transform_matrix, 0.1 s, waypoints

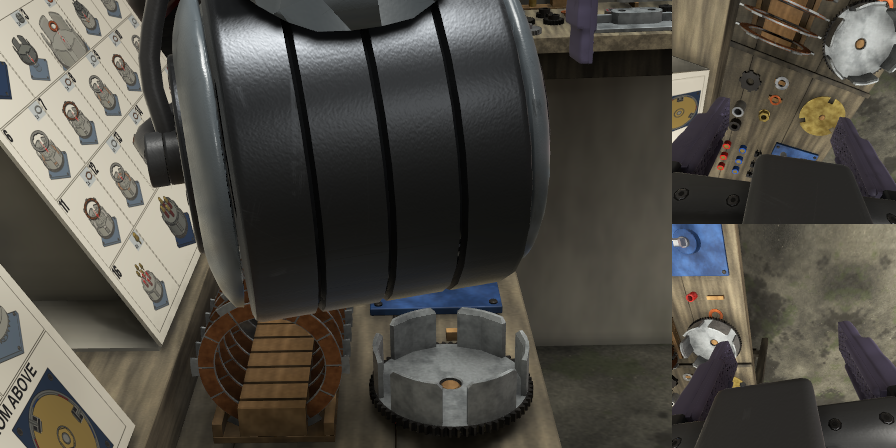R 489 -89 257, 0 0 -100, 0 -100 0, 94. L 324 221 221, 0 0 -100, 0 -100 0, 94. Base. Camera -311 263 468, 91 -10 -40, -13 -99 -5
right matrix: 1.000 0.000 0.000 0.489 0.000 -1.000 -0.001 -0.089 0.000 0.001 -1.000 0.257; gripper: 0.094
left matrix: 1.000 0.000 0.001 0.324 0.000 -1.000 -0.001 0.221 0.001 0.001 -1.000 0.221; gripper: 0.094
base: 0.000 0.000 0.000

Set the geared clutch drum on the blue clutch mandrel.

right matrix: 1.000 0.000 0.000 0.489 0.000 -1.000 0.000 -0.089 0.000 0.000 -1.000 0.258
left matrix: 1.000 0.001 0.000 0.324 0.001 -1.000 0.000 0.221 0.000 0.000 -1.000 0.221
base: 0.018 -0.061 0.139
